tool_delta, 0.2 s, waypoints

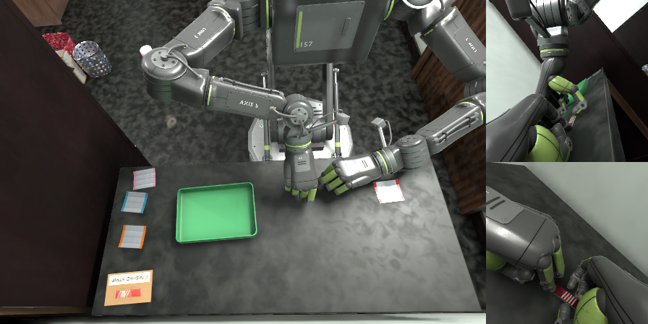R 98 729 285, 1 100 0, 9 0 -100, 13, tips 17 27 106, 18 66 107, 6 43 73, -10 40 65, -21 39 59. L 146 729 294, -60 78 -17, 75 63 19, 0, tips 21 -44 80, 15 -64 128, 6 -43 74, -10 -40 67, -22 -39 60. Base. Camera 1512, -8 89 45, 100 9 0

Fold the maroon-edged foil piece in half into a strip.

R499500502500500500498t500502499i500496499m500500498r500500499l500500500 L502515518496501500500t500500500i503518496m500500500r500500500l500500500 B500500500
